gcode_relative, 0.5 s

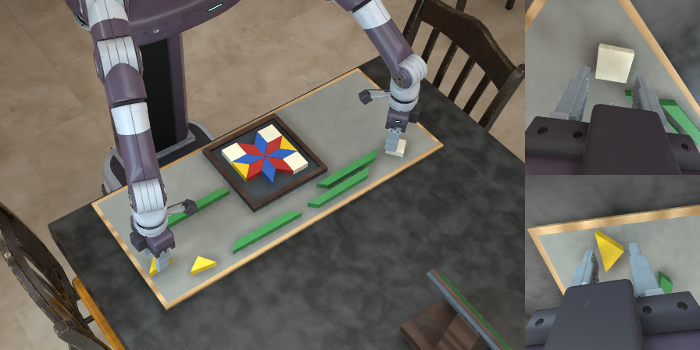R 576 -364 44, -1 0 -100, -100 -7 1, 41. L 607 297 52, 0 1 -100, 62 -78 -1, 56. Base. Camera 1433 -734 1488, -50 38 -78, 58 82 3

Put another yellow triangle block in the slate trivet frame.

T1 G91 G1 X0.6 Y0.6 Z-8.6 A-0.1 B-0.1 C0.0 S41.2
